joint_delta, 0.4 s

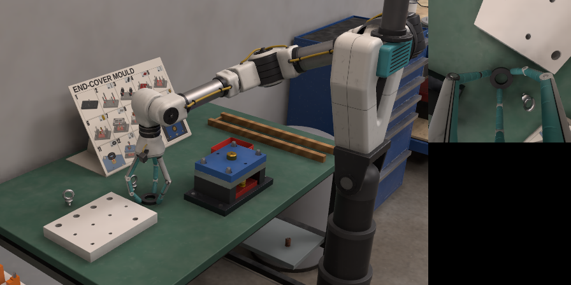R joints 68 -2 -94 73 69 -82 78, 549 162 861, 0 -1 -100, 100 -1 0, 50, tips 0 -28 199, 30 17 199, -27 16 199. Torso joints 473. Base. Camera -484 1256 1735, 54 -73 -42, -79 -61 3

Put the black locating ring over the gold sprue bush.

R512505508517508485507485t500512497i482491496m517489495 B500500500
